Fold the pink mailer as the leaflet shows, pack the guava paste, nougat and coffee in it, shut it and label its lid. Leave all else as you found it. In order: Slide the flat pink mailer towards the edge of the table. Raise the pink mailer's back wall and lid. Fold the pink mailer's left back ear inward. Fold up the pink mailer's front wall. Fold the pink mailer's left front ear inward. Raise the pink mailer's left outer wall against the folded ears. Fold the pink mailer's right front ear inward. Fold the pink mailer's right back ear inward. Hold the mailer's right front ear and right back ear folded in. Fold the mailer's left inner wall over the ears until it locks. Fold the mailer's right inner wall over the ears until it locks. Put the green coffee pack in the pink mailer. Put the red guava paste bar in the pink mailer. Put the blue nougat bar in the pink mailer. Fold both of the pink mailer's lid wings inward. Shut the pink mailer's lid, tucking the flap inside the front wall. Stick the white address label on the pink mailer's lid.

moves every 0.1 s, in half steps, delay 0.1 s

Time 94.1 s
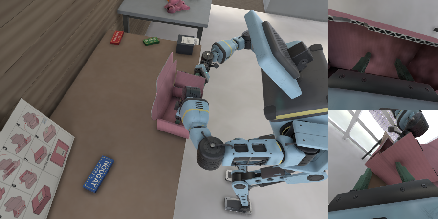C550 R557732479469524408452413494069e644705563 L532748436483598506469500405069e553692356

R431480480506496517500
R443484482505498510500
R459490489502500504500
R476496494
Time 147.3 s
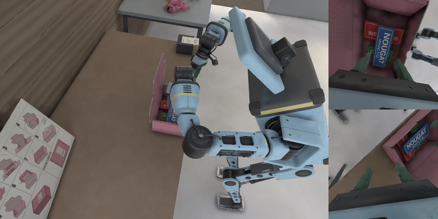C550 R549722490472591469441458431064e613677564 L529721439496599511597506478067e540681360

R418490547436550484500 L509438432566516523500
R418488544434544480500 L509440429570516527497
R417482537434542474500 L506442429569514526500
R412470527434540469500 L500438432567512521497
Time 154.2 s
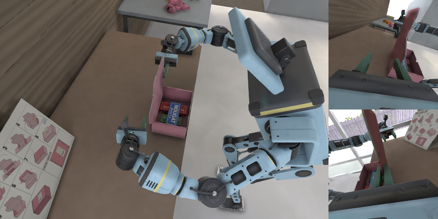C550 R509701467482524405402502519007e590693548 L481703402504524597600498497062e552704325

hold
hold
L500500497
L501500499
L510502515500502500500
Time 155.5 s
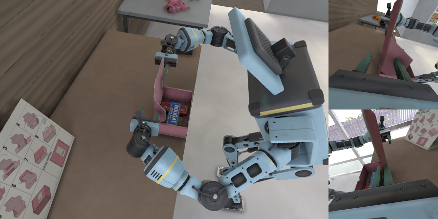C550 R510701466484524404402502517007e590693548 L499702415519525595598498481061e553707324

L513490539
R499502499500506503500 L507498522501500501500
R501502499502504507500 L507500507502500507500
R514502497504504520500 L517504497505500518500
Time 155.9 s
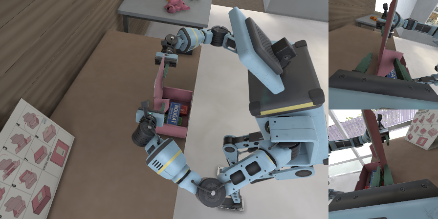C550 R510701466483524404402501518007e590692548 L503700423520524595598499480062e552707326

R525504493505504532500 L528506493507500531500
R535508492509504541500 L537510493509500541500
R539512490509504546500 L539512493509500544500
R539516490510504548500e545516531 L539516493510500545500
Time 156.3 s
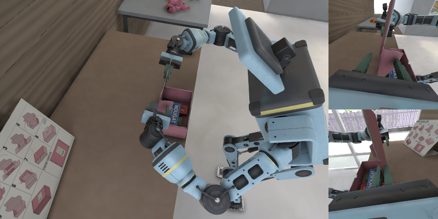C550 R515702465478524405404480518007e595695553 L509701422514524596596521480062e557710320

R538520491510504548500e539514525 L539520493510500545500
R536524490509502549500e539522523 L537524493509500546500
R535526492509502549500 L534526493509500546500
R531528493509502546500 L531528493509502544500
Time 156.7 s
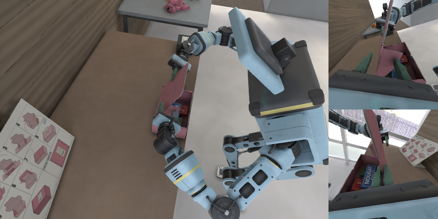C550 R524706463469521407417447515007e604698558 L517706420506521598582554483062e565715312

R525528493507502542500 L527528495509502541500e533522482
R518520495504502531500 L518522498507500528500
R510512498501502520500 L510514498505500515500
R504506498499502510500 L503506491502500507500
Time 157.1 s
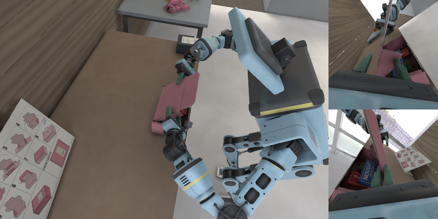C550 R530711462463517409436424511007e610704561 L523712419501516599563577487062e572720308

L498500479500502503460
L493494458499502504460
L491492442495504509460
L499488448485510525461
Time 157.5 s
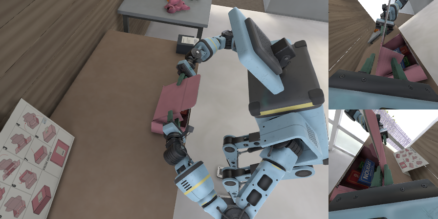C550 R531712462462517409439422511007e611705561 L523712414501515599559580487039e575720305

R499500499497500503500 L510486463479518540500
L516484474474522549500
R499498499 L518484478469524554500
L516484480470524556500
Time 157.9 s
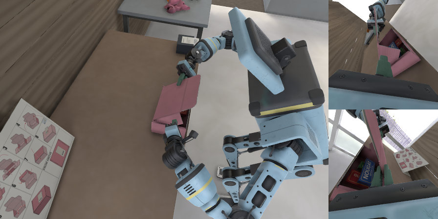C550 R531712462462517409439422511007e611705561 L524709405506531595533589469000e576714302

L516482482471522555500e488462495
L519472491472520545500
L524458503472516534500
L526442524472510518500
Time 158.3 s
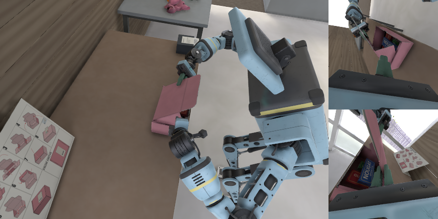C550 R531712462462517409439422511007e611705561 L528704401504554584490584447000e572706301

L529434546472502507500
L529444565472500501500
L527460580475500501500
L526480592483500501500e436460590
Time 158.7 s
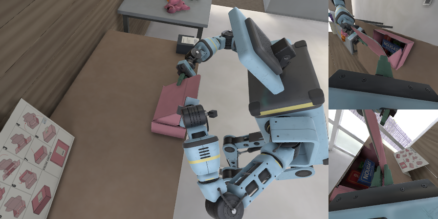C550 R531712462463516409439422511007e611705561 L535691411502571570481569431000e558697313

L528496599e452474581
L526504595
L523504587500500500500
L516502562
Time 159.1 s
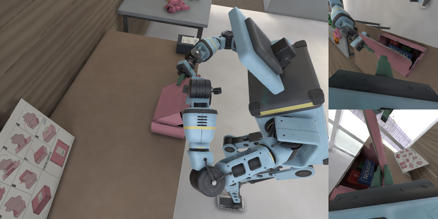C550 R531712462463516409439422511007e611705561 L541689432502576564481563425000e546691332

L508502532
L503502511
hold
hold
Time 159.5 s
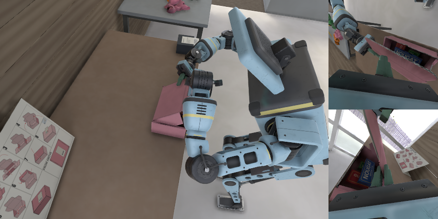C550 R531712462463516409439422511007e611705561 L543690441502577564481563425000e543690340

hold
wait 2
L497500500
R499500499
hold
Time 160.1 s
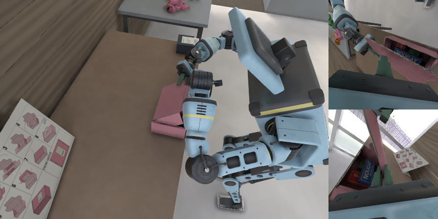C550 R531712462462516409439422511007e611705561 L543690441502577564481563425000e543690340

hold
L503506497
L510514495500500503500
L518530492500500506500
L524544492499498510500
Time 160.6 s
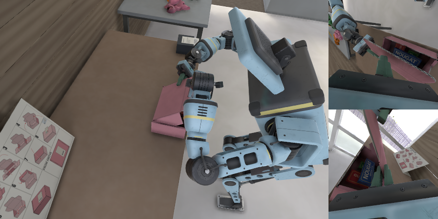C550 R531712462462516409439422511007e611705561 L544692440500576564480563425000e544691339

L521558492495496514500
R496496499 L513566495492494517500
L496570499485492519500
L483568501481492521500
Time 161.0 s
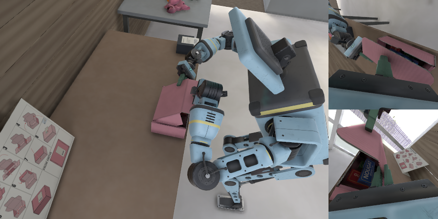C550 R531713462463516409440421510007e611706560 L548704439489578562475558422000e545695336

L472558504479494516500
L469548504481494512500
L476532502488496508500
R499496499499502501500 L489518500493498502500
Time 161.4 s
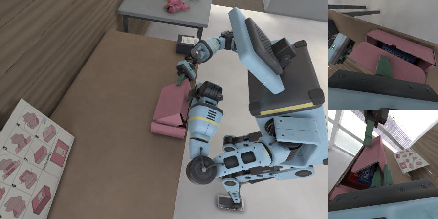C550 R531712462463516409439421511006e611706560 L543714440476583551473544415000e544696340

R504502498499502510500 L496514499
R508510497501502517500 L500520500
R513516495504500525500 L501526499
R515522495504498531500 L503528497
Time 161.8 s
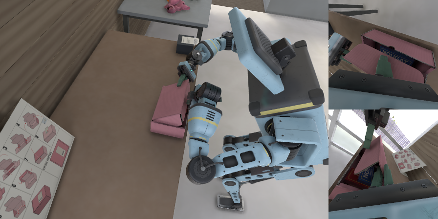C550 R532714462460515409446417510007e612707561 L543718440476584549473543414000e544697341

R514522494503498530500 L504528498
R513520495502498527500 L503524500
R508512497501498517500 L500516500
R506506497499498510500 L499506499
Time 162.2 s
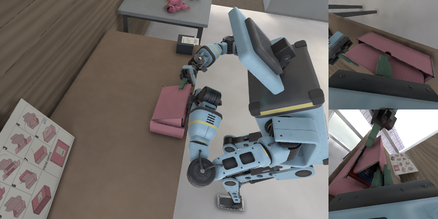C550 R534719461457511410463407506007e616714560 L544723440476584549473543414000e545701340

L508490497
L520474494
L515452492497500500500
L503438491493500499540e489446512
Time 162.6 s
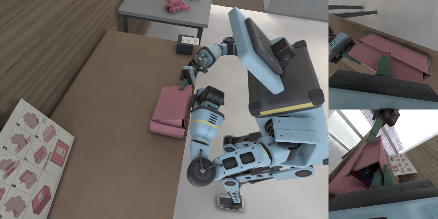C550 R534719461458511410465407505007e617715560 L547720439476584549473542413000e545700340

L477440495487498502540
L455452499482496505540
L441476502478496507534
L438500502476494508500
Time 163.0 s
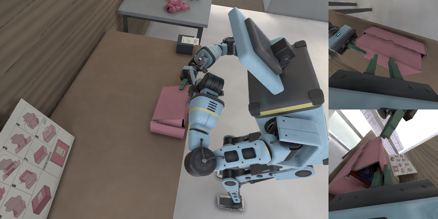C550 R534719461458511410465407506007e617715560 L540708438473588539474532409038e542688344

L460516502485496508500
L487522499493498505500
R501498499 L500518497
L503508500
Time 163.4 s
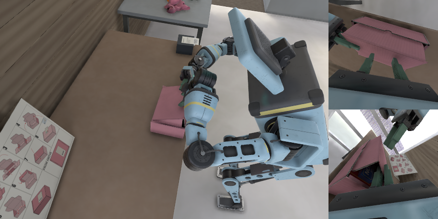C550 R534719461458511410464407505007e617715560 L533711438469591529475522406050e541686349

hold
hold
hold
R501498499499500501519 L500502500
hold
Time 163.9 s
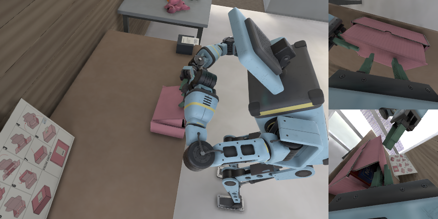C550 R534719461458511410464407506007e616716560 L534712438469591529475522406050e541686349

hold
hold
R499500501
R500500506
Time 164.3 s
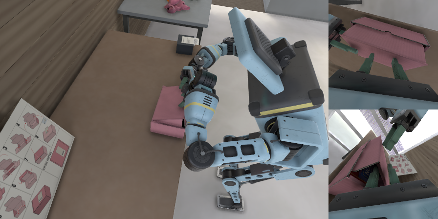C550 R535719461458510410465407506026e617716560 L534712438469591529475522406050e541686349

R504498520
R509498538
R512500552
R515498563e546492518
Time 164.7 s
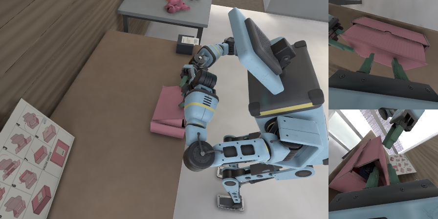C550 R536719465458510410465407506026e620716561 L534712438469590529475522406050e541686349

R518494569e547482519
R521490571e550478519
R519490559e542484514
R511492535e524488509
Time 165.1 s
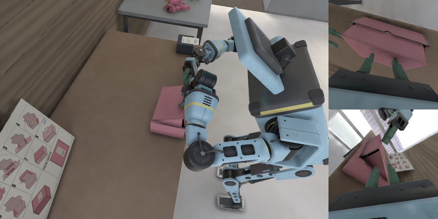C550 R540718480458510410465407506026e631713565 L534712438469591529475522406050e541686349

R503496514e507494504
Re501498501
hold
hold
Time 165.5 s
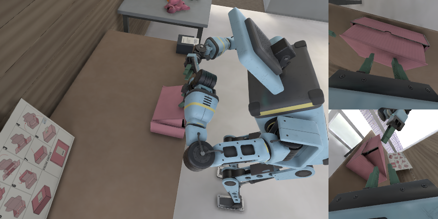C550 R541716485458510410465407506026e634711567 L534712438469591529475522406050e541686349

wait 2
L501506499
L503514497500502500500
L507524495
L510532495
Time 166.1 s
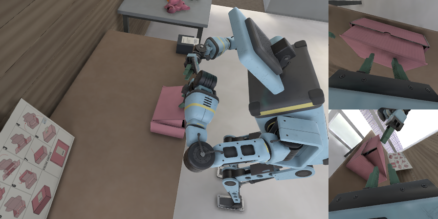C550 R541717485458510410465407506026e634711567 L534714438469590529474522406050e541687349

L510538495
L510538495
L508538497
L506536497
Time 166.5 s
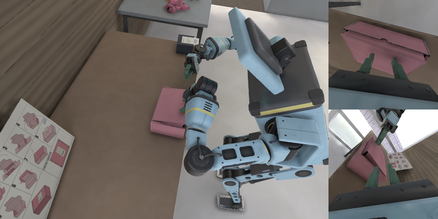C550 R541717485458510410465407506026e634711567 L536720437469590529474522406050e542691347

L506532497
L504526498
L503518500
L501514499
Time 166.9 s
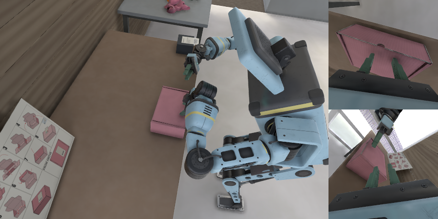C550 R541716485458510410465407506026e634711566 L537726437468590529474521406050e542695346

hold
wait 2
L501508501
L500500500
L500484500
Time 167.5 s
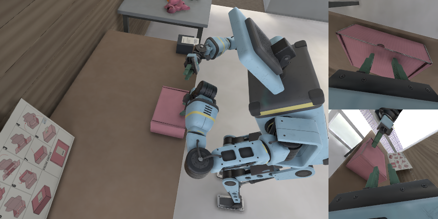C550 R541717485458510410465407506026e634711567 L537726437468590529474521406050e542695347

L500466500
L501460501
L500468500
L500484500
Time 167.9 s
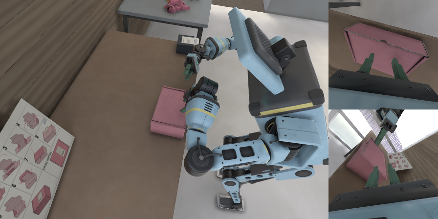C550 R541716485458510410465407506026e634711566 L537720437469591529474521406050e542691347

L500494500
hold
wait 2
B500498497
B498493489
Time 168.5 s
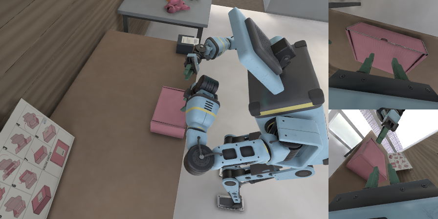C550 R541717485458510410465407506026e634711567 L537718437469591529474522406050e542690347

B494486477
B491479466
B489474456
B487471450
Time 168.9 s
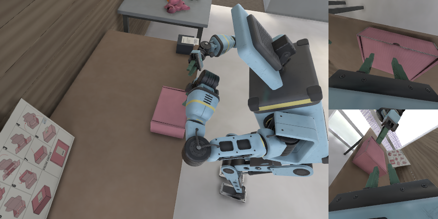C550 R548717497453510412465407508026e647711573 L541719449471591531468522408050e540690360

B486469447
B485468446
B486470448
B488473454
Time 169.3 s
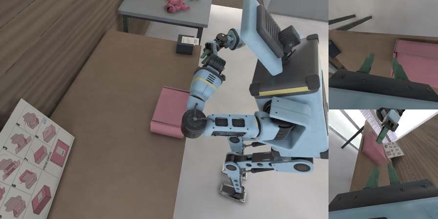C550 R571717525439510421467407514026e680711584 L556719479476591535454522414050e541690391

B490478461
B492483471
L499500499 B496490483
hold
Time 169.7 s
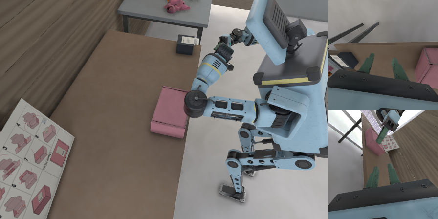C550 R591717544430510429469407518026e706711589 L571718500481591538444521420050e544690414

hold
hold
hold
hold
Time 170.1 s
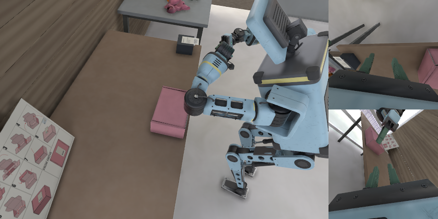C550 R592717545429510430469407518026e708711589 L571719501481591538443522421050e545690416

hold
hold
R500500503496500496518
R500500506488502489500
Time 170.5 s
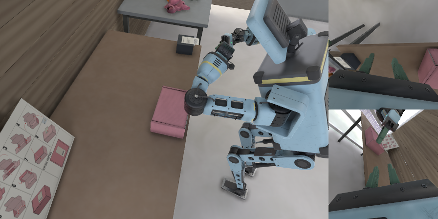C550 R592717545429510430469407518026e708711589 L571718502481591538443522421050e545690416

R498500517474506476500
R496500531459508462500
R492498544449508452500
R489498553441510446500
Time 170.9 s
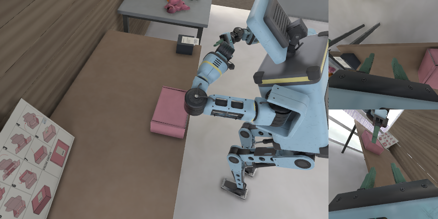C550 R592716550428509431451423541044e708710589 L572718502481591538443522421050e545690416

R487498559438512443500
R487498559437510442500e488480508
R487496559436510443500
R485496560437512444500
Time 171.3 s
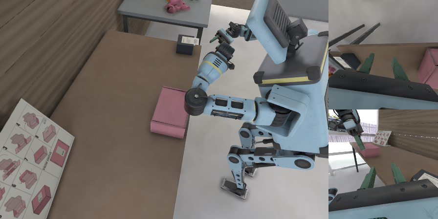C550 R589716563426508433433477571044e706706591 L572718502481591538443521421050e545690416

R485498560437510444500
R488496560434510444500
R488498560434510444500
R485498560433510446500
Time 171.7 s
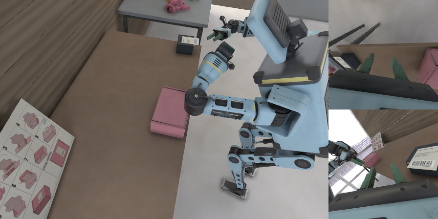C550 R586715576424507435443541571044e703704592 L572718502481591538443521421050e545690416

R485496560433510446500e476482505
R487496559434510447500
R488496557434510447500
R488500551437508450500
